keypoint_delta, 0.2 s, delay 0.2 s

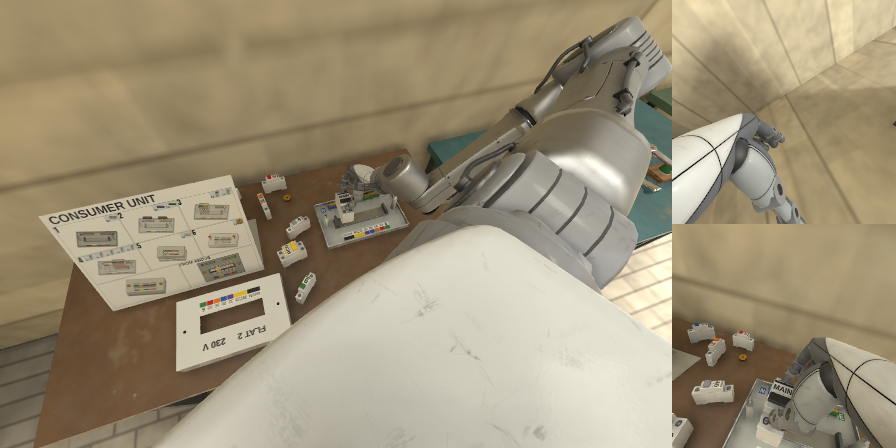R 26 605 462, -37 92 -7, -24 -2 97, 25, tips 14 21 134, 16 75 135, 7 48 68, -11 46 60. L -616 88 -199, -19 -7 98, 98 -7 19, 104, tips 9 10 133, 25 -112 135, 6 -113 135, -11 -113 131. Base. Head -43 58. Camera 759, 0 85 53, 100 0 0

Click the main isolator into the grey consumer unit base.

R500500515497498508501499478t500530492i505471490m500500500r500500500 L500500500 B500500500
